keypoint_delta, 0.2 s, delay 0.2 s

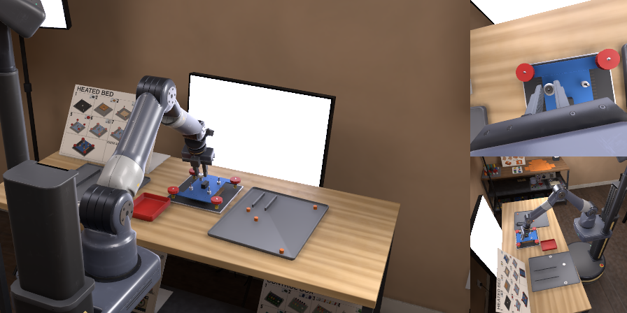R -95 912 1840, 10 92 37, 97 0 -26, 23. Base. Camera 976, 1 42 91, 100 -3 0

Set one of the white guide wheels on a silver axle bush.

R500505500522500494478500506 B500500500
